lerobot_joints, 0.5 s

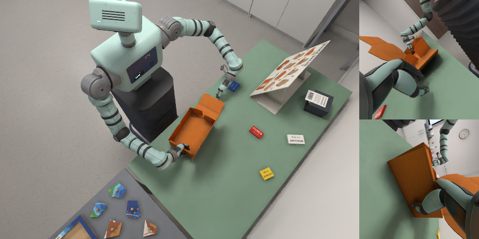R joints 25 14 -3 89 97 -102 -66, 483 -118 27, 37 28 -88, -27 95 18, 7, tips 12 31 103, 18 51 103, 3 50 104. L joints 12 63 -21 96 134 -71 -60, 389 293 35, 5 -28 -96, -18 94 -29, 22, tips 13 -22 104, 17 -56 106, 4 -57 105. Torso joints 268. Base. Camera 704 -328 1143, -31 27 -91, 72 69 -4
{"right_j1.pos": 24.9, "right_j2.pos": 13.7, "right_j3.pos": -2.7, "right_j4.pos": 88.9, "right_j5.pos": 96.5, "right_j6.pos": -102.2, "right_j7.pos": -65.7, "right_grip.pos": 8, "right_thumb_x.pos": 11.8, "right_thumb_y.pos": 30.8, "right_thumb_z.pos": 103.0, "right_index_x.pos": 17.5, "right_index_y.pos": 50.6, "right_index_z.pos": 103.3, "right_middle_x.pos": 3.4, "right_middle_y.pos": 49.6, "right_middle_z.pos": 104.5, "left_j1.pos": 12.1, "left_j2.pos": 62.6, "left_j3.pos": -21.0, "left_j4.pos": 95.8, "left_j5.pos": 134.5, "left_j6.pos": -71.5, "left_j7.pos": -60.4, "left_grip.pos": 28, "left_thumb_x.pos": 12.9, "left_thumb_y.pos": -21.6, "left_thumb_z.pos": 104.4, "left_index_x.pos": 17.5, "left_index_y.pos": -56.4, "left_index_z.pos": 105.6, "left_middle_x.pos": 3.6, "left_middle_y.pos": -56.8, "left_middle_z.pos": 105.2, "t1.pos": 268.0, "forward.pos": 0.0, "left.pos": 0.0, "turn_left.pos": 0.0}

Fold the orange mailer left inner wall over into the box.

{"right_j1.pos": 24.8, "right_j2.pos": 13.1, "right_j3.pos": -2.4, "right_j4.pos": 87.7, "right_j5.pos": 96.1, "right_j6.pos": -101.6, "right_j7.pos": -67.9, "right_grip.pos": 0, "right_thumb_x.pos": 14.3, "right_thumb_y.pos": 42.5, "right_thumb_z.pos": 98.8, "right_index_x.pos": 17.4, "right_index_y.pos": 49.1, "right_index_z.pos": 102.7, "right_middle_x.pos": 3.6, "right_middle_y.pos": 46.3, "right_middle_z.pos": 103.0, "left_j1.pos": 12.0, "left_j2.pos": 61.3, "left_j3.pos": -21.2, "left_j4.pos": 94.3, "left_j5.pos": 133.9, "left_j6.pos": -71.2, "left_j7.pos": -61.7, "left_grip.pos": 28, "left_thumb_x.pos": 13.0, "left_thumb_y.pos": -21.3, "left_thumb_z.pos": 104.7, "left_index_x.pos": 17.3, "left_index_y.pos": -55.6, "left_index_z.pos": 105.6, "left_middle_x.pos": 3.6, "left_middle_y.pos": -56.4, "left_middle_z.pos": 105.2, "t1.pos": 267.6, "forward.pos": 0.0, "left.pos": 0.1, "turn_left.pos": 0.0}
